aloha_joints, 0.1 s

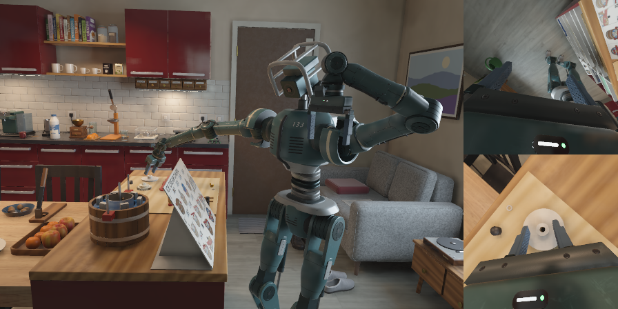R joints 60 79 -94 32 -81 39 33, 302 -872 57, 14 -52 -84, -96 -27 0, 46. L joints 155 67 -117 108 -56 115 -137, 322 339 424, 0 0 -100, 0 -100 0, 110. Torso joints 480. Base. Camera 1155 917 564, -62 -76 -20, -78 63 3
[2.709, 1.175, -2.037, 1.887, -0.975, 2.007, -2.393, 1.00, 1.047, 1.385, -1.647, 0.556, -1.421, 0.684, 0.581, 0.42, 0.480, 0.000, 0.000, 0.000]

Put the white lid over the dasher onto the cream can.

[2.709, 1.175, -2.037, 1.888, -0.975, 2.007, -2.393, 1.00, 0.991, 1.344, -1.639, 0.494, -1.356, 0.658, 0.547, 0.42, 0.480, 0.000, 0.000, 0.000]
